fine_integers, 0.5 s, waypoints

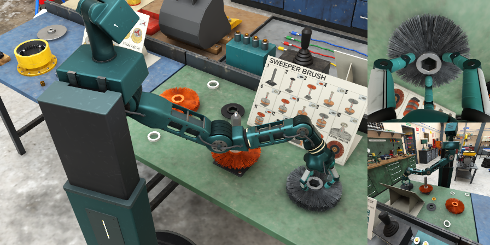R 238 -600 56, 0 0 -100, 7 100 0, 66, tips 0 -41 152, 36 21 153, -36 21 152. Base. Camera -794 -607 1217, 68 32 -66, 36 -93 -7
23772,-60023,5559,-1128,-31385,1,6621,0,-4143,15217,3584,2069,15254,-3585,2070,15244,0,0,0

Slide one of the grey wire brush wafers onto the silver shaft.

23753,-60022,5440,-1124,-31382,5,5599,0,-3570,15218,3058,1696,15250,-3093,1817,15245,12,0,1
